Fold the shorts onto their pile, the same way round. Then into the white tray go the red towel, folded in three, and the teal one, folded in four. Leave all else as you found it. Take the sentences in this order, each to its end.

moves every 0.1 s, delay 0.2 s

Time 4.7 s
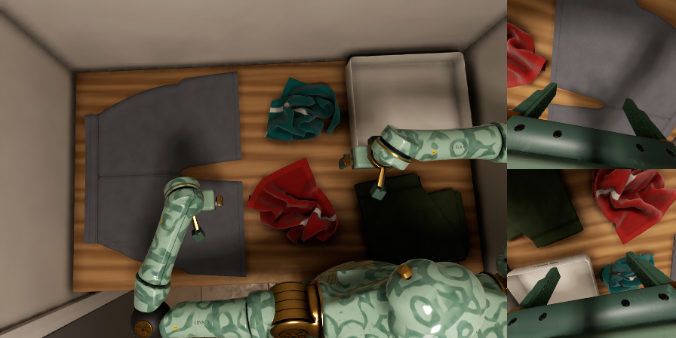C582 R567745286500600500400500494110e639696284 L460768261501600499400500494110e441731194

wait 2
L498500501501498500500
L494501503501495499500
L489501505502491499500e501506500
R500499499 L485502508502488499500e502513502
L482505509503484498500e503515501
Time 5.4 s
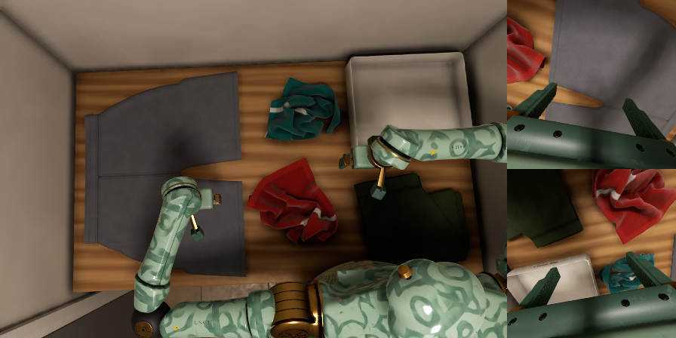C582 R567746286500600500400500494110e639696284 L458768262501600500401501489110e441731194

L480507511503482497500e504517504
L478509512503480497500e504518505
L478511515503478496500e505521509
L479514517502477495500e506523513
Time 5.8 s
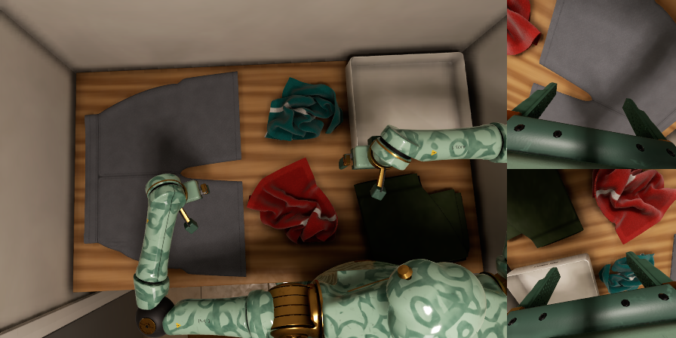C582 R567745286500600500400500494110e639696284 L450771266504600505406506466110e442737195

L481516519502477495500e508524517
L483519522501477495500e509523522
L487520525500477494500e510522527
L492520530498478494500e511520533
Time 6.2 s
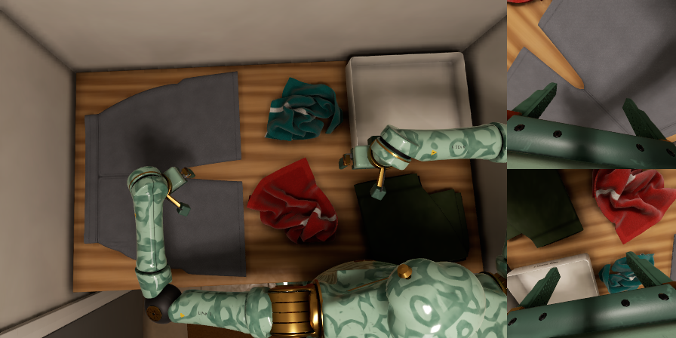C582 R567745286500600500400500494110e639696284 L442777274510599509423513438110e444746201

L497518533497480495500e512516536
L502515535497481497500e513511539
L506510537497483498500e514507540
L508505538496485499500e514501542
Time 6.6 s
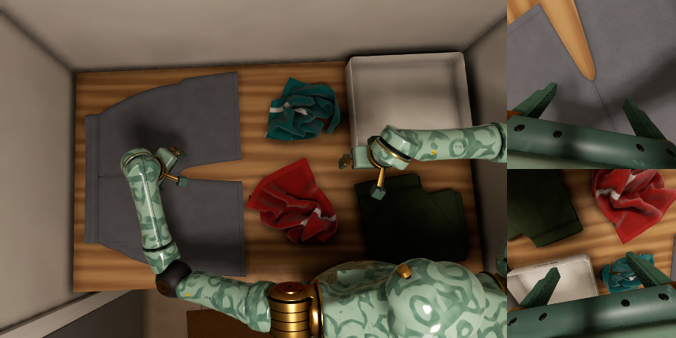C582 R567745286500600500400500494110e639696284 L440786287515598509446515417110e449753214

L509501539496486500500e515496543
L510496537496488502500
L511491534497489503500
L510487532497490505500
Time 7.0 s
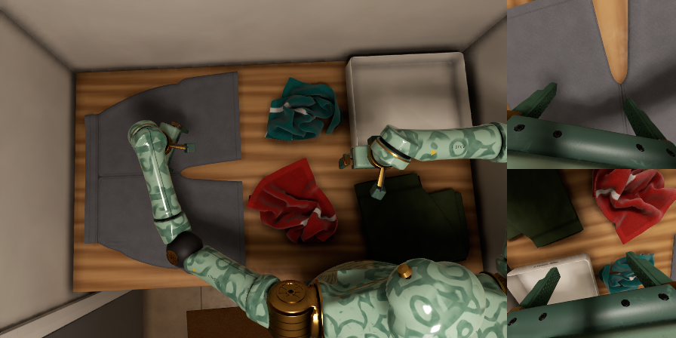C582 R567745286500600500400500494110e639696284 L443788303515599505465510407110e454754232

L508484529497491506500
L506483525498492506500
L505483519499494505500
L504485515499495504500e506485515
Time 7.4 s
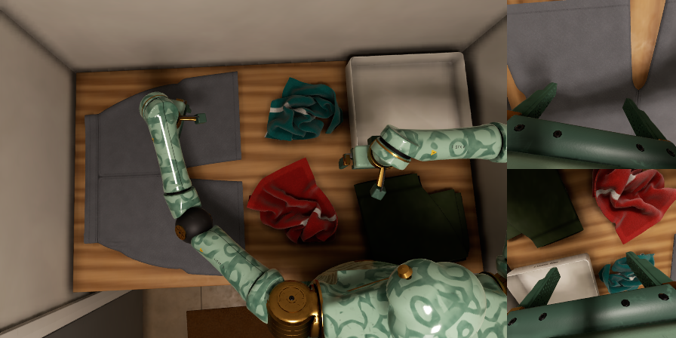C582 R567745286500600500400500494110e639696284 L447781318506600501479502402110e462746250

L503487512499496504500
L501490507500497503500
L501494503
hold
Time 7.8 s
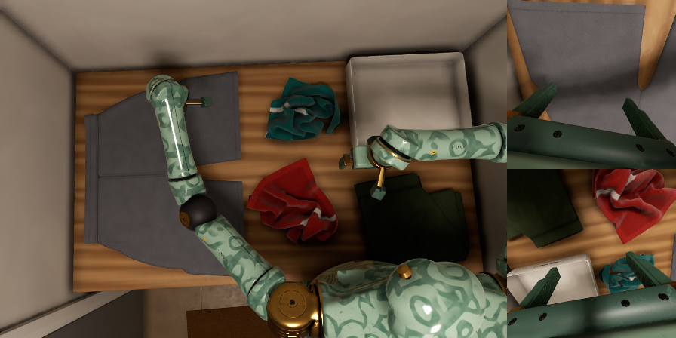C582 R567745286500600500400500494110e639696284 L449776323501600500485500401110e464741255

L500499500
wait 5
L501499499
hold
hold
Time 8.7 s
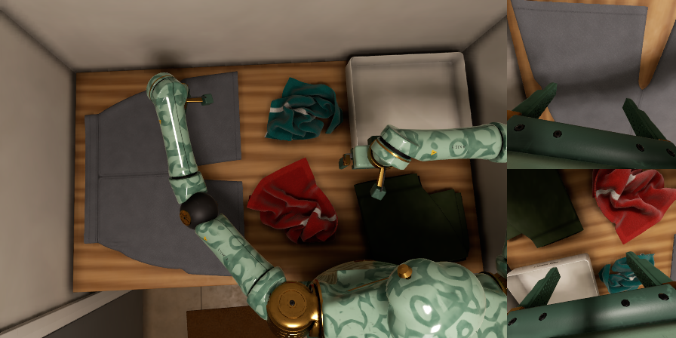C582 R567745286500600500400500494110e639696284 L449775323500600500485500401110e465741255

R499501499500503500500
R498503499500506500494
R496504499500509500500
R495506498500513500496
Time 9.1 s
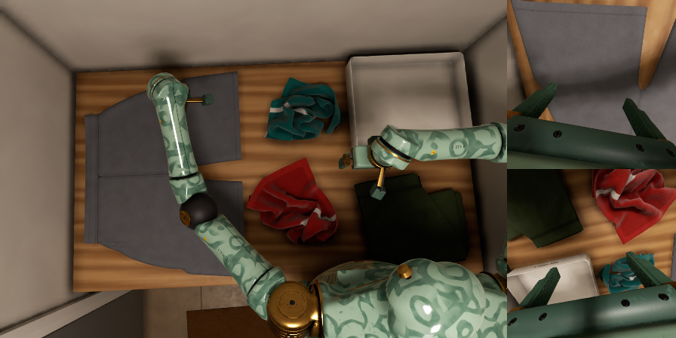C582 R567746286500600500400500497110e638696284 L449775323500600500485500401110e464741255

R494507498500516500500
R493508498500517500495
R492508498500518500500
R492508498500518500495
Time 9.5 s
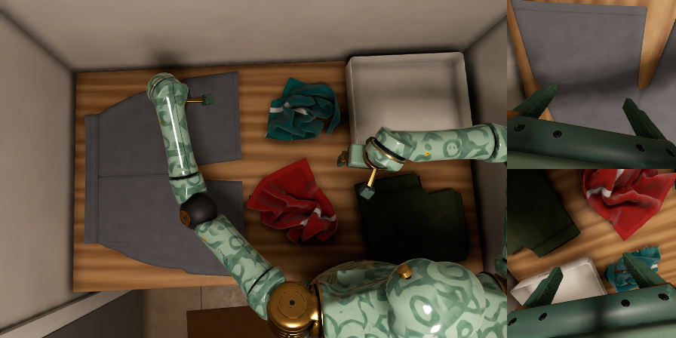C582 R564749285501600500401501517095e636699285 L449775323500600500485500401110e464741255

R492508498500518500500
R492509498501518500495 L500499499
R493509498501518500500
R493508497500518500495
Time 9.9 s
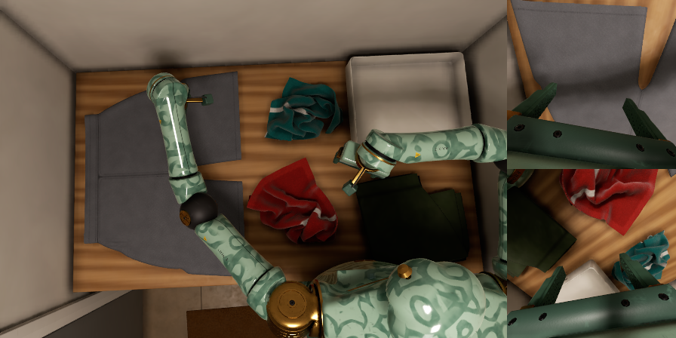C582 R561752285501600500409501542085e632702285 L449775323500600500485500401110e464741255

R492508497500518501500e493512501
R492508498500518501495e493513501
R493508498500518500500e492512501
R493509498500518500495
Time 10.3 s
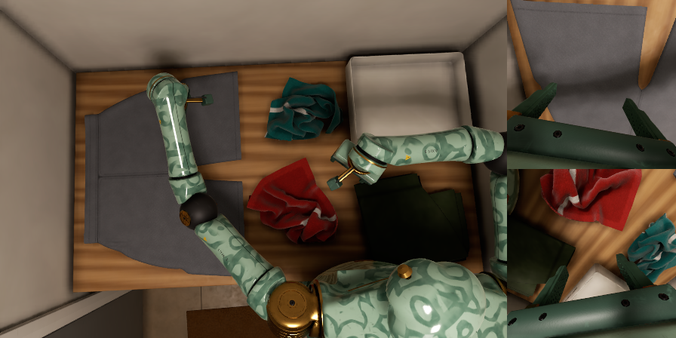C582 R558756284500600500422500562080e630705285 L449775323500600500485500401110e464741255

R492509498500517500500
R492508498500517500495
R493508497500518500500
R493508498500518500495
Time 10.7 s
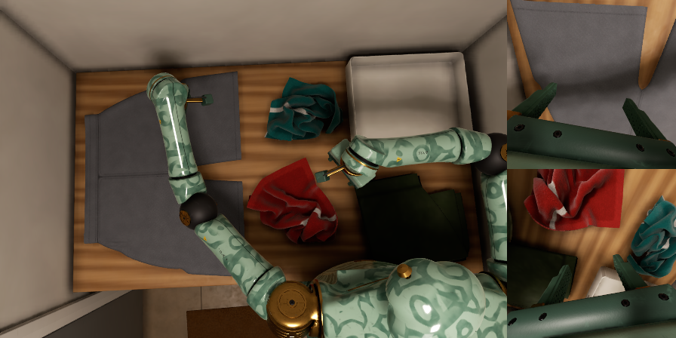C582 R555759284500600500441500580070e627710286 L449775323500600500485500401110e464741255

R492508498500518500500
R492509498500518500496
R493508498501518500500
R493508498501518500495
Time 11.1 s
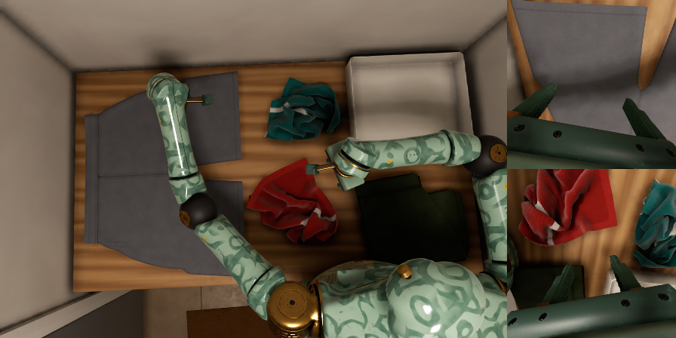C582 R551763283500600499464501593060e623714285 L449775323500600500485500401110e464741255

R492508498500518500500
R492509498500518500496e492514498
R493508498500517500500
R494507498500515500500
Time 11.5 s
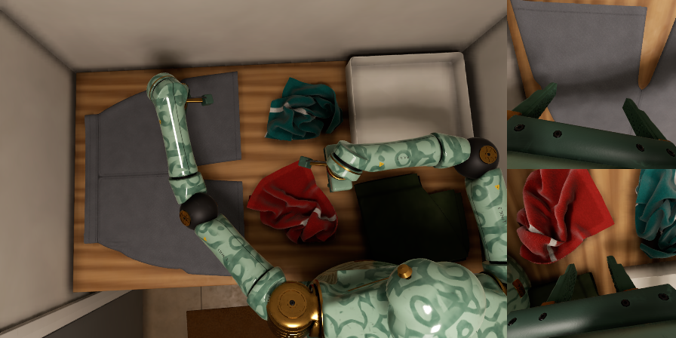C582 R548767282500600500490500599051e620717285 L449775323500600500485500401110e464741255

R495504498500511501500
R497503499501507501500
hold
R500500499500501500497
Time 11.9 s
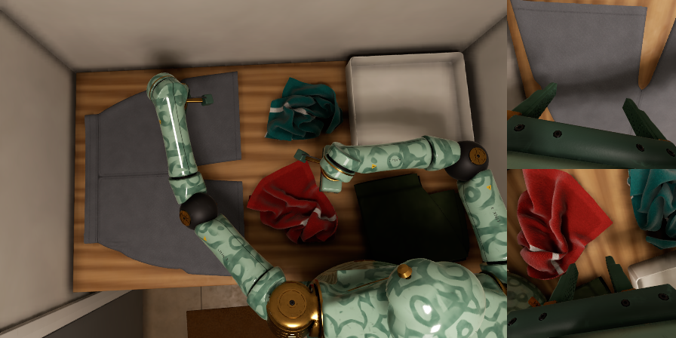C582 R545770282500600500513500599047e617722284 L449775323500600500485500401110e464741255

R500499499500500500497
hold
hold
hold
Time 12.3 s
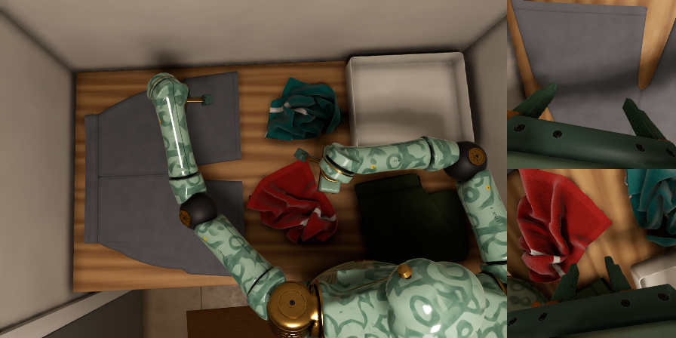C582 R545770281500600500514500599044e617722284 L449775323500600500485500401110e464741255

B499501501
B495504503
B490510505
B485515508
B481520511
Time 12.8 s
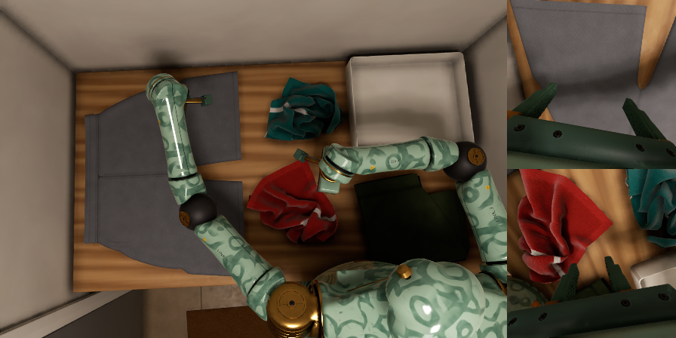C582 R544770280500600500514500599044e615722282 L447775321500600500486500401110e462741252

B476523514
B472527516
B469530517
B467532519
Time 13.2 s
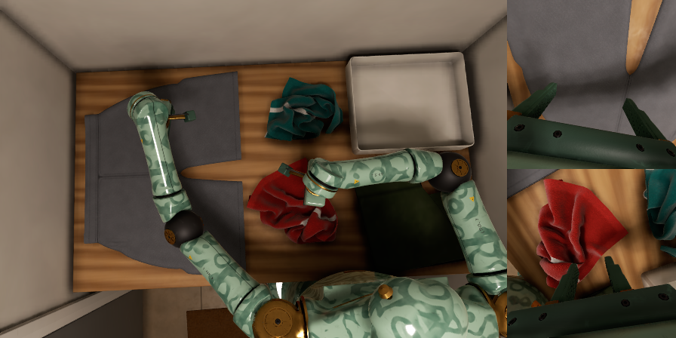C582 R532770270500600500510500599044e602722273 L434775308500600500489500401110e451741237

B465534520
B464534520
B464535520
B465534520
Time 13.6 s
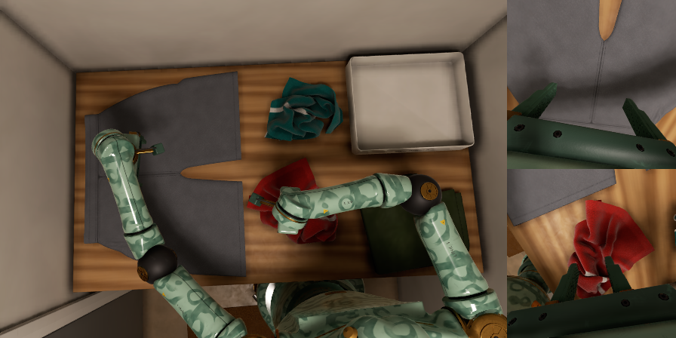C582 R517770254500600500505500600044e588722263 L417775287500600500494500400110e439741221

B466533519
B469530517
R500501502 B470527518
B471522520
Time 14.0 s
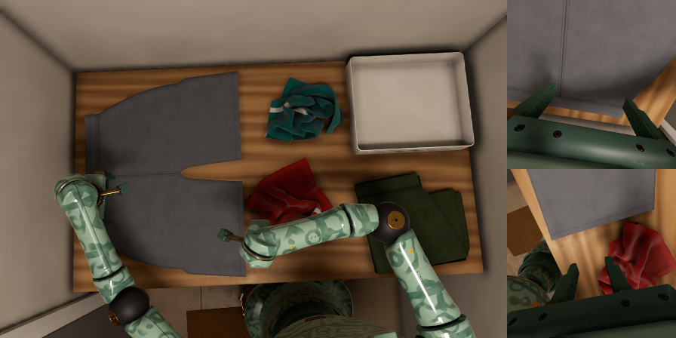C582 R499770234500600500500500600044e570722248 L398775262501600500500500400110e423741197

B478520513
B486516508
L496503512 B492510503
L494502509500499501500 B497504501
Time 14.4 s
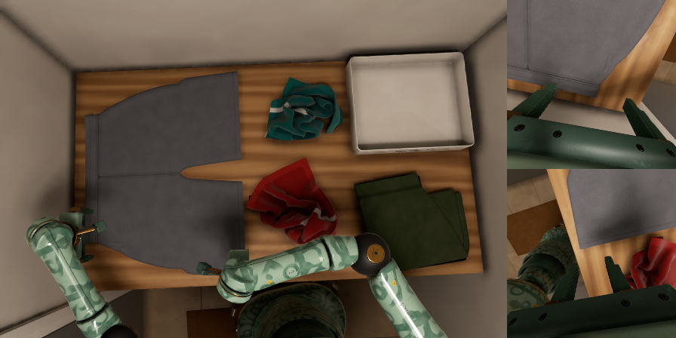C582 R487770218500600501495499600044e554722233 L386775239501600501505500400110e414741179

L491504508
L491505507
L493503507
hold
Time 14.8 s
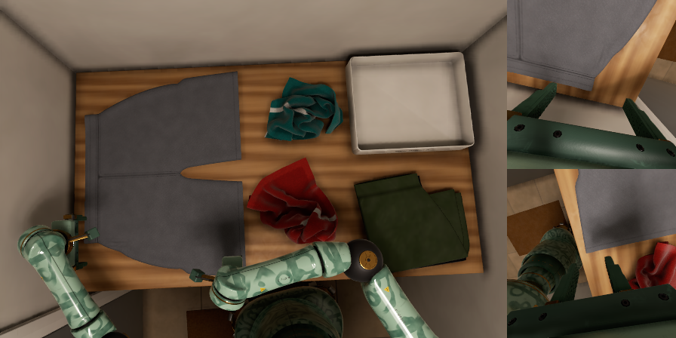C582 R485770215500600501494499600044e551722230 L383775237500600500506500400110e412740176

hold
hold
R498513502 L491513508500500501488
R498526503 L489523510500500502463
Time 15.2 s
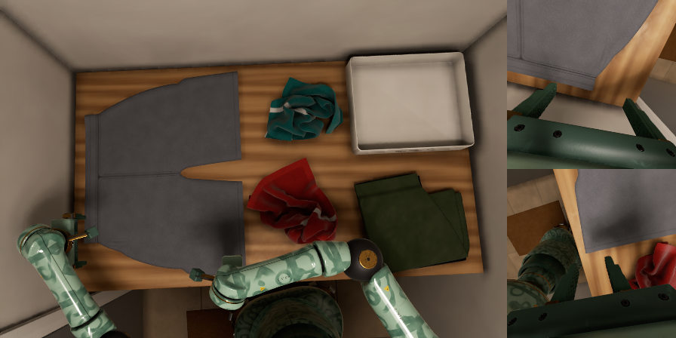C582 R485770216500600501494499600044e551722231 L383774237500600500506500400110e412740177

R498539505 L487534512500500503500
R499548505 L486541514500500504475
R499548504 L487542513500500505500
R498542503500501500500 L489538511500500505500
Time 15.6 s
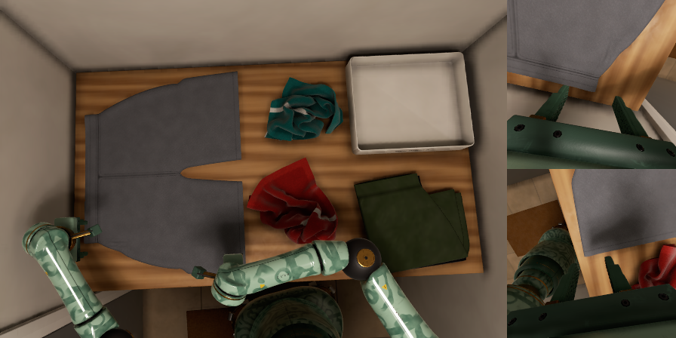C582 R486779216500600500494499600044e551728231 L381782239497600500505500400073e414741178

R498536502e517523503 L491534509500500503497
R498531502e517521503 L492532508500500502500
R497523502 L494525508
R497516502 L494519507
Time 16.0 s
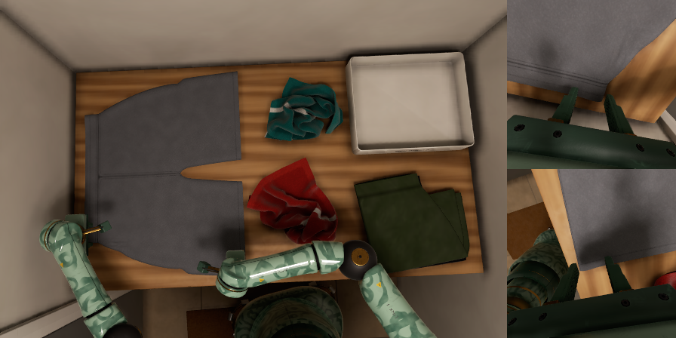C582 R486797217500600500495500600044e553739229 L379797240490600500505500400045e417744180

R497510502 L493512507
L494509507
hold
hold
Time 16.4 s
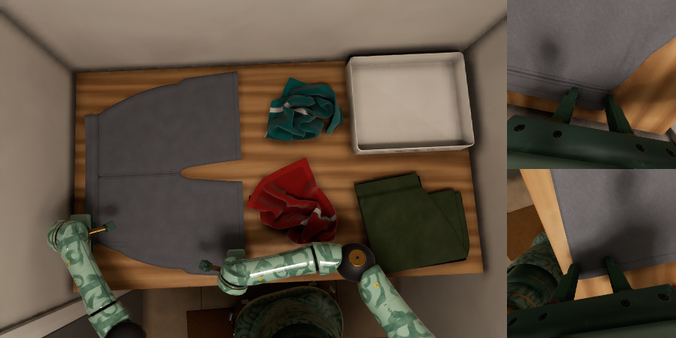C582 R486803217499600501495499600044e553743227 L379803241489599500505501400045e418746181

R497504502499500499494 L493509507500500499493
hold
hold
hold
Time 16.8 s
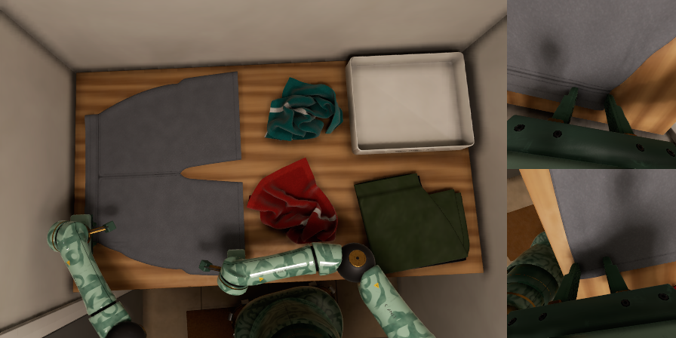C582 R486803217500600500495500600039e553743227 L379803241489599501505501400038e418746181

R497504501500500499494 L494509507499499499494
hold
R497504501499500500500
L493508506500500500500
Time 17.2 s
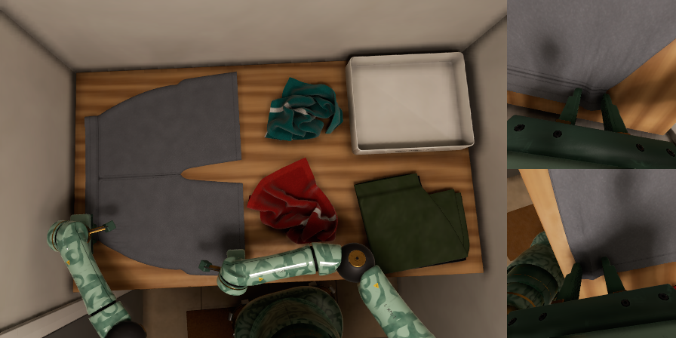C582 R486803217500600501495499600033e552743227 L379803241489599500505501400033e418745181

R497504502499500500493 L493508506500500500493
hold
L493508506499500499500
hold
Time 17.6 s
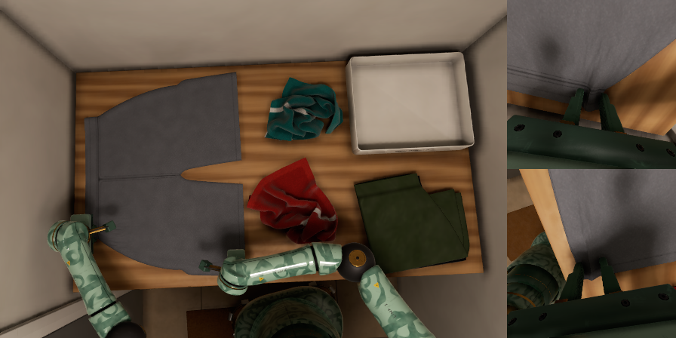C582 R486803217499600500495500600027e553743227 L379803241489599501505502400027e418746181

R497504501500500499493 L493508506499500499494
hold
hold
hold
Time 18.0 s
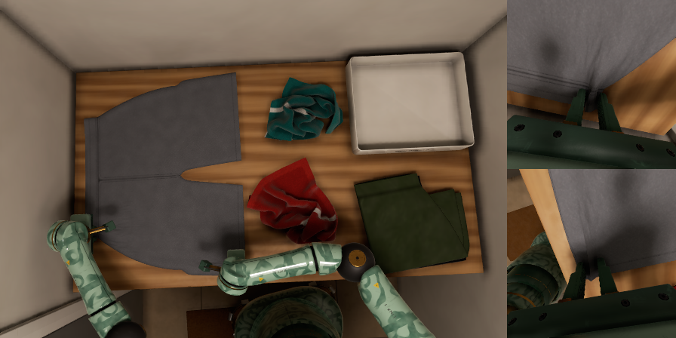C582 R486803217500600501495499600020e553743227 L379803241490599501505501400022e418746181

R497504502499500500494 L493508506499500500492
hold
hold
hold
R497504502500500499494 L493508506499499499494
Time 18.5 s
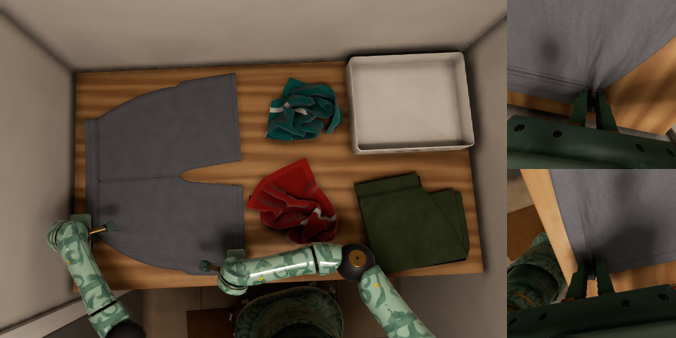C582 R486803217499600500495500600015e553743227 L379803241489599501505501400015e418746181

hold
hold
L493508506500500500500
R497503502500500500495 L493508506500500500495
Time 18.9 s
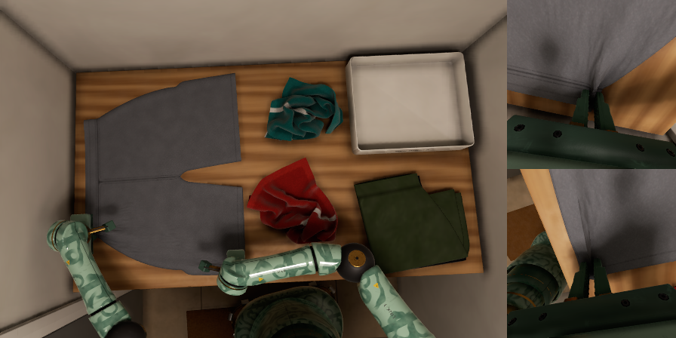C582 R486803217500600500495500600010e552743227 L379803241490599500505501400010e418745181

R498503502500500500495 L493508506499500500495
L493508506499500500495
L493508506499500499495
hold
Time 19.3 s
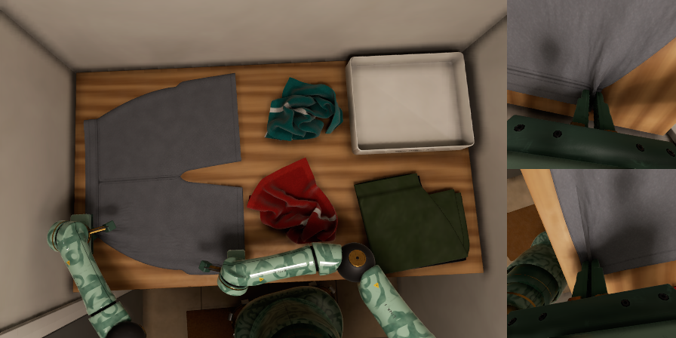C582 R486803217499600501495499600003e553743227 L379803241489599501505501400009e418746181

hold
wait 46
R497499502 L493504505
R497495501 L494500504
R497488500 L494494502
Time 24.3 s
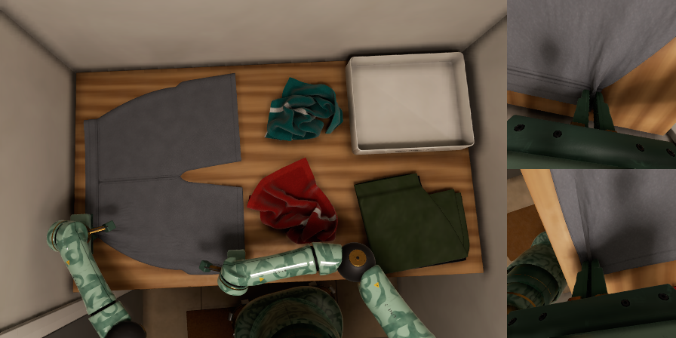C582 R487803217499600501495499600003e553743227 L379803241490599501505501400009e418746181

R497482499 L496488499
R498477497499500499500 L497485496
R498476495 L497485493
R497475494 L498486489
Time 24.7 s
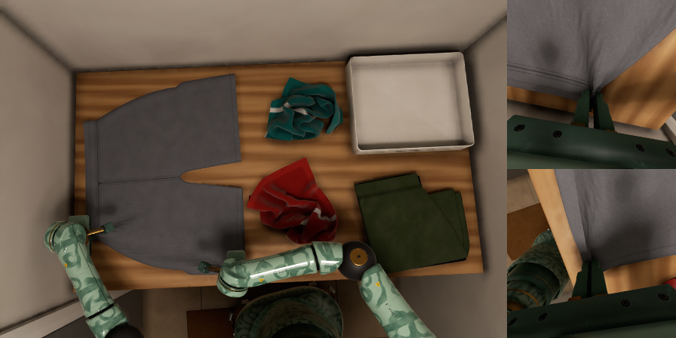C582 R486796216499600501495499600003e553738229 L379798239489599500505501400009e415748176

R498475493 L499488486499500499500
R498475492 L499488484
R498475492e512487509 L499489483e485500471
R498475492e511489508 L498490484
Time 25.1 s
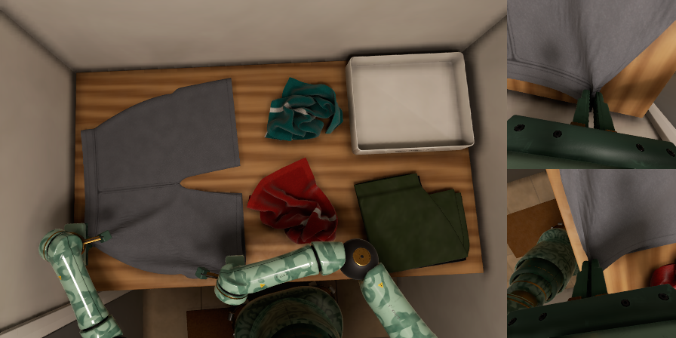C582 R487786214500600500495500600003e552733230 L380791234489599500505501400009e412750170

R498475492e511486508 L498491485
R498476493 L499491486
R497476494 L499492487
R497477494 L498493488
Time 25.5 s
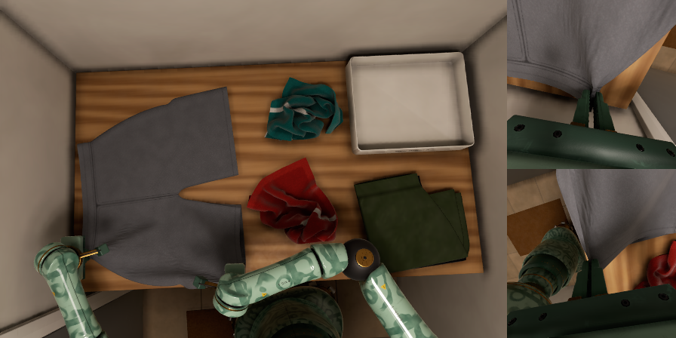C582 R487773209500600500495500600003e551725230 L381785225490599500505500400009e407749159

R497479495 L497495489
R498484496 L497497492
R498490498 L497499496
R497496500 L496500500
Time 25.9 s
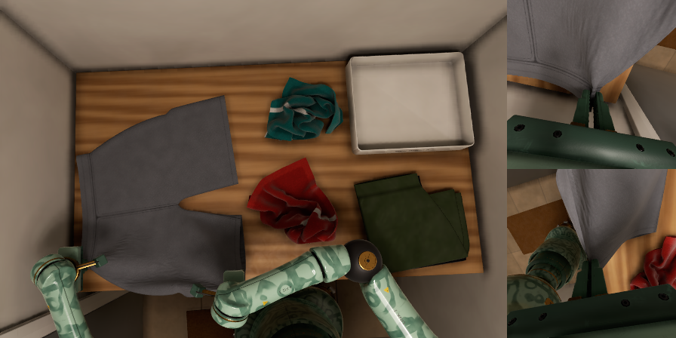C582 R487764207500600500495500600003e549719230 L382781218490599500505500400009e404748153

hold
L496502503
hold
hold
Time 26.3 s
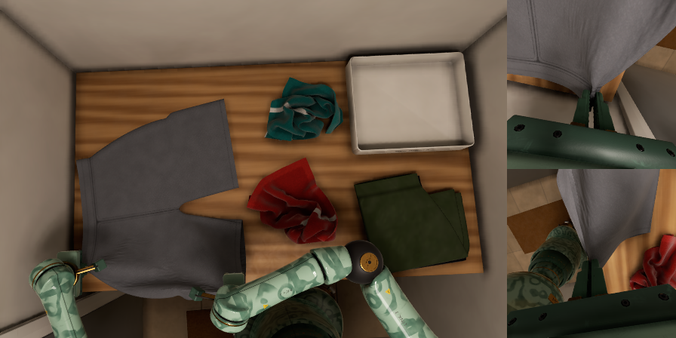C582 R487762206500600500495500600003e549718230 L382781217490600499505500400009e403747152

hold
L495503503
R495502502 L494504504
L494505504
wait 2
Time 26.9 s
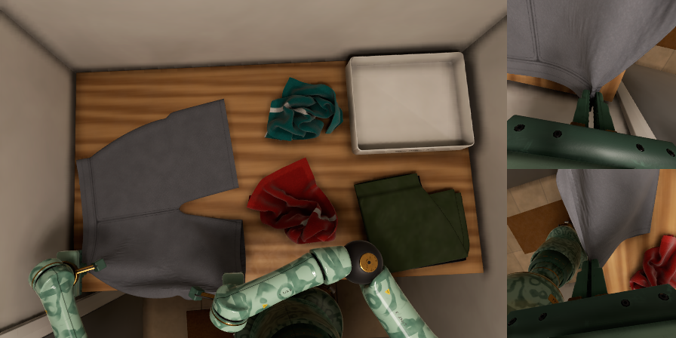C582 R486762206500600500495500600003e549718230 L381781217490600499505500400009e403747152

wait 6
R498498500 L496501503
R500494498 L497501504
R502489497 L498501504
R504485496 L499501504
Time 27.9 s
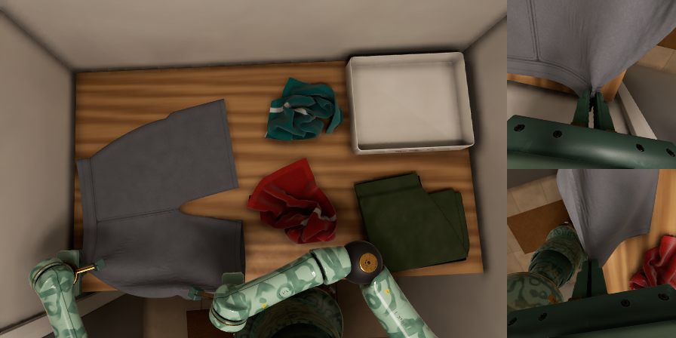C582 R487761206500600500495500600003e549717230 L381781217490600499505500400009e404748152

R504483495 L498500504
R504484495 L498500504
R503487497 L498501504
R502491498 L498501504
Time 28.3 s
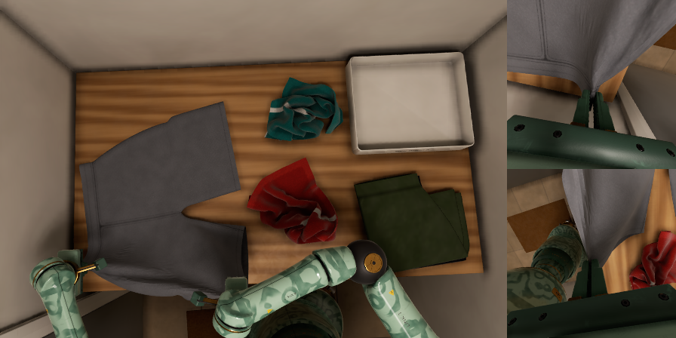C582 R489755204500600500495500600003e550713230 L382781218490600499505500400009e404747152

R499495499
hold
hold
hold
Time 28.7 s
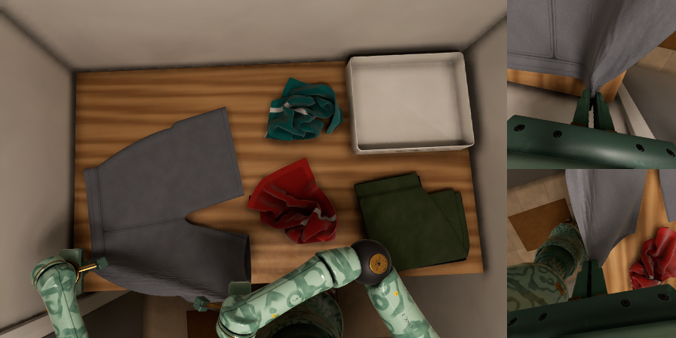C582 R491751203500600500495500600003e551710230 L383780218490600499505500400009e403747153

R498501501
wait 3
B502500500
B506499500
B510498500
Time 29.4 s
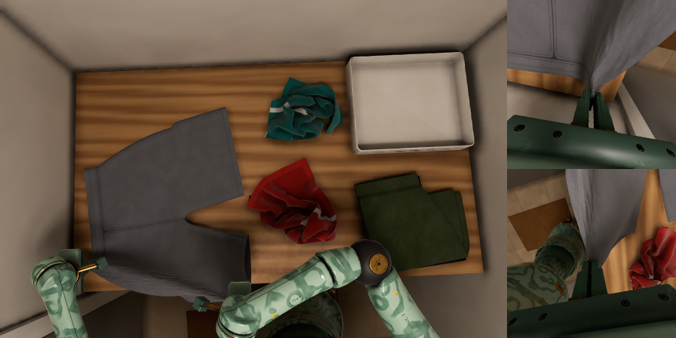C582 R491751203500600500495500600003e551710230 L383780218490600499505500400009e403747153

B514497500
B517496500
B521495500
B523495500
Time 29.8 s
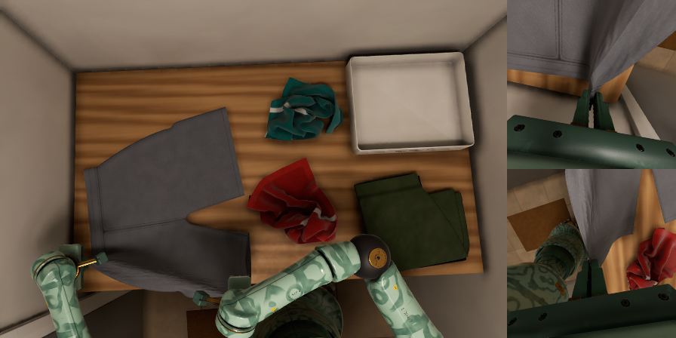C582 R491751207500600500495500600003e551710234 L383780222490600499505500400009e403747157

B525495500
B526495500
B526495501
L500499501500500501500 B525495502
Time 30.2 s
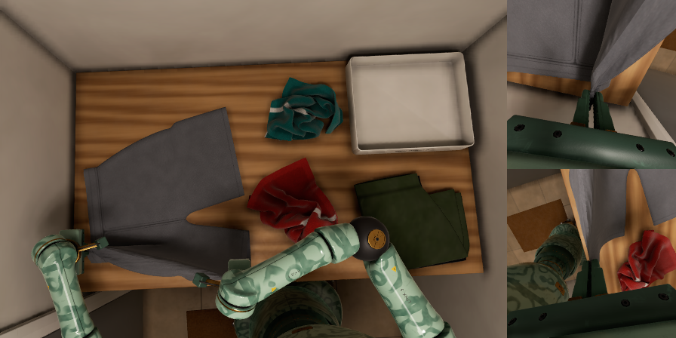C582 R490751218500600500495500600003e551710247 L382780234490600500505500400009e403747169

L509491497 B524495502
R514495495501499501500 L513488495 B523494499
L504498498 B521495499
L497504500 B519496500
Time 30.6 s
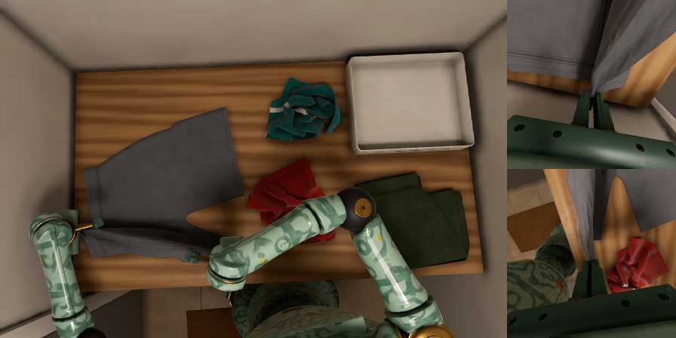C582 R489751228500600500495500600003e553710259 L381780244490599500505500400009e401745177

B516498500
B511498500
B507499499
hold
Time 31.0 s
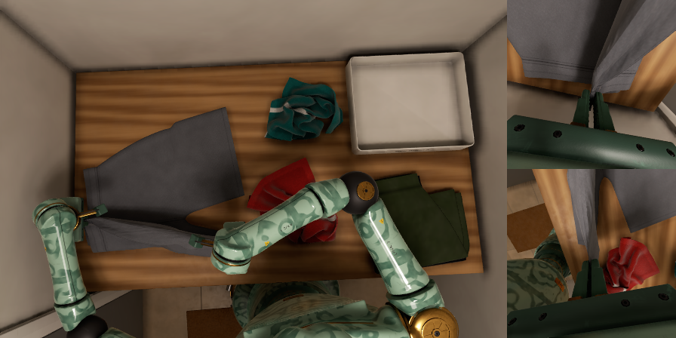C582 R488751237500600500494500600003e552710266 L380781252490599499505500400009e400745183

hold
hold
hold
hold
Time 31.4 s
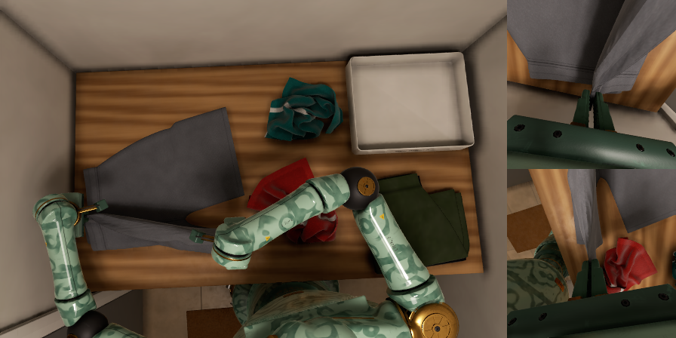C582 R488751238501600500494500600003e552710267 L380781253490599499505500400009e400745184

hold
hold
R500501505 L500500501
R498502511500499500500 L500501503500499500500
